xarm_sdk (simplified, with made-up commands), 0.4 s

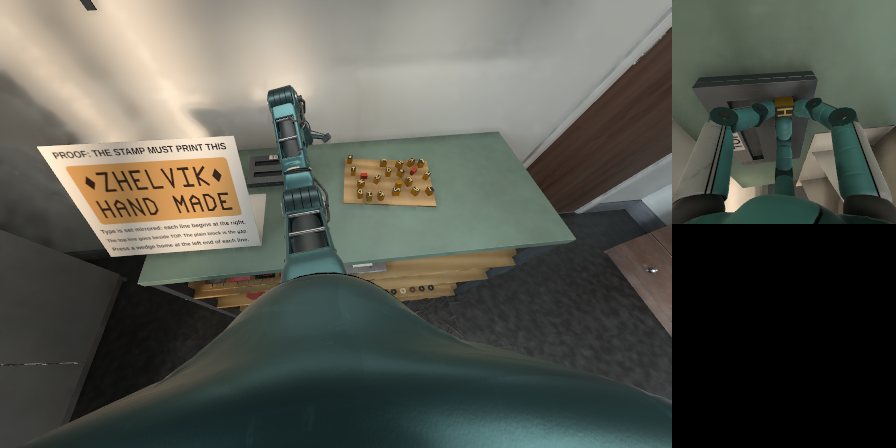R 657 72 43, -13 20 -97, -85 49 22, 13, tips 0 -19 152, 17 10 152, -5 3 146. Base. Camera 96 -7 599, 50 -5 -86, -11 -99 0
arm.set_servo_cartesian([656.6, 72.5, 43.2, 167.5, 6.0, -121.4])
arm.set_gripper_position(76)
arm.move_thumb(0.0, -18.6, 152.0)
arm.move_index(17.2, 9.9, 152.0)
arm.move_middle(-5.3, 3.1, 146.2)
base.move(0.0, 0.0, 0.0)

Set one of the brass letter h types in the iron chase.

arm.set_servo_cartesian([656.4, 72.3, 41.7, 167.3, 5.9, -121.4])
arm.set_gripper_position(94)
arm.move_thumb(0.0, -20.8, 151.9)
arm.move_index(18.3, 10.0, 152.1)
arm.move_middle(-7.3, 4.1, 146.2)
